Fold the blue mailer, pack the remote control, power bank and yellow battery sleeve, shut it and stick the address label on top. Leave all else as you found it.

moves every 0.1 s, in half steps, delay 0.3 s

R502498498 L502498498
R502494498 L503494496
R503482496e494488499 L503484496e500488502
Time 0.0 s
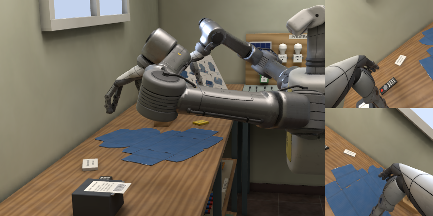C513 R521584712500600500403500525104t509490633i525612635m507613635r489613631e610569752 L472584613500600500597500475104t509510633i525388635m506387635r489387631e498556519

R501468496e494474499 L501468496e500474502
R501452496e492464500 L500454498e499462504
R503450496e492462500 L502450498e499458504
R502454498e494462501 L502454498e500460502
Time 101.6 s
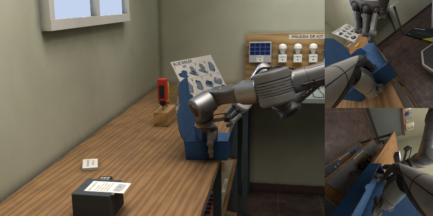C513 R562617693448577536459514410025t515523622i517580623m507547580r489544571e636616761 L541639666500600498476498403008t517461633i523437634m507437634r489436631e577562572

R523518590447536477500e582532518 L502456498t498513501i501487501m500488501r500488501e499478496
R521518588447536477500e578526515 L502456500502500498500t498512501i501488501m500488501r500487500e498482498
R523518582451534478500e571522510 L502456500t498512500i500488500m500488500r500487500
R514510554470524486500 L501460504502498498500t498511500i500489500m500488500r500488500
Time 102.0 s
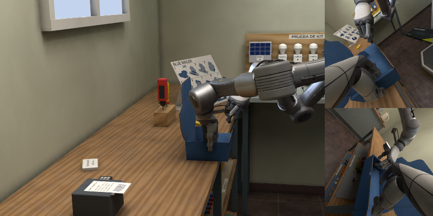C513 R567621710469594514438491422024t515523622i517578624m507547580r489544571e653624767 L541632666499600498476498403032t515473633i524424635m507425634r489425631e576557571

R506504520489510496500 L502468511t498511500i500489500m500489500r500489500
L501478516502496500500t498511500i500489500m500489500r500489500
L499488524502494500500t498511500i500489500m500489500r500489500
L500494531500492500500t498511499m500489500r500489500
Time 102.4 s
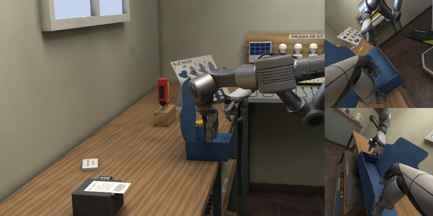C513 R571624725483598488421479443024t515523622i517578624m507547580r489544571e667628770 L541623666500600500477499403062t512488634i525409635m507410635r489410631e577552570

L501498535500490500500t498511499i500490500m500489500r500490500
L501498535500490500500t499509499m500491500r500491500
L503500535502490500500
L501498535502492500500i500499500
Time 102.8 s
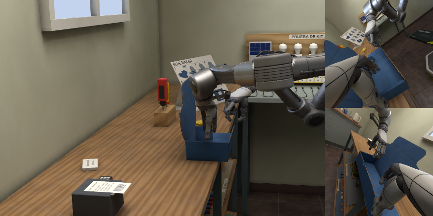C513 R571624725483598488420479444024t515523622i517578624m507547580r489544571e667629770 L541620671500600500480500402090t510501634i525395635m507396635r489395632e575551573

L501500535502492500500
R502498500 L499498535502492502500e490496531
L500500533500490502500
L500504531500490500500
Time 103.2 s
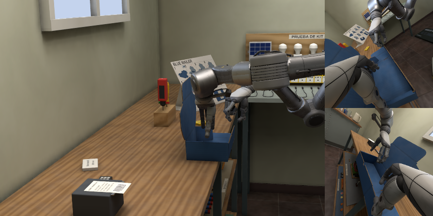C513 R571624725483598488420479444024t515523622i517578624m507547580r489544571e667628770 L541620678501600501487501401104t509510633i525388635m507387635r489387632e574552577

L501516527502492500500
L497546516
L495576507
L494590501
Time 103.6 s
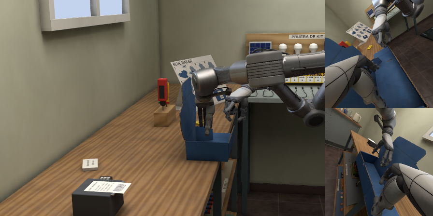C513 R571624725483598488420479443024t515523622i517578624m507547580r489544571e667628770 L540621685500600501494501400104t509510633i525388635m507387635r489387632e572551583

L494586499
L498568498e502538519
L500546498e501524515
L502522500
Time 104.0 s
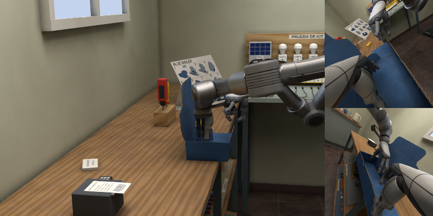C513 R571624725483598488420479444024t515523622i517578624m507547580r489544571e667628770 L539632688500600501495501400104t509510633i525388635m507387635r489387632e572560586

Lm499499501
Lm499499501
hold
R500500500 Lm498498502
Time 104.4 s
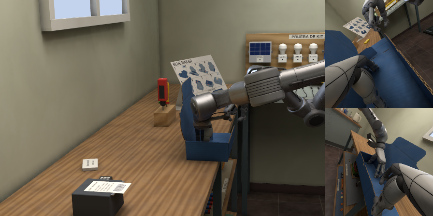C513 R572624725482598488420479443024t515523622i517578624m507547580r489544571e667629770 L538643688499600503495503400104t509511633i525388635m507388634r489387632e573565588

Lt500498501
hold
R500498498
Lm498497501
Lt500498501
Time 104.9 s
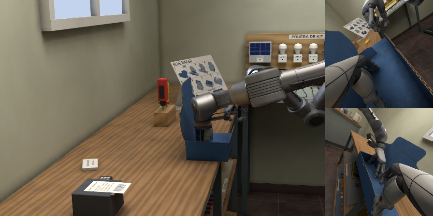C513 R571624725482598488420479443024t515523622i517578624m507547580r489544571e667629770 L538643688499600504495504400104t509511633i525388635m507389635r489387632e573565588

Lm498496501
hold
R502520500500502500500 Lm497496501
R506558501500506500500 Lt500497501
R503576505500508498500 Lm497496501
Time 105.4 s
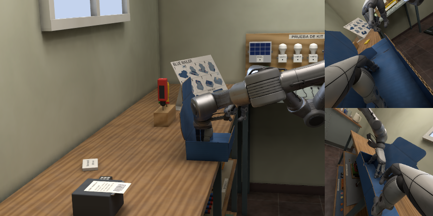C513 R571624724482598488420479443024t515523622i517578624m507547580r489544571e667629770 L538643688499600504495504400104t509511633i525388635m507388635r489387632e573565588

R492564511500508500500
R477538516500502500500 Lm497495501
R464520517500496502500
R452516517498488502500m499500504
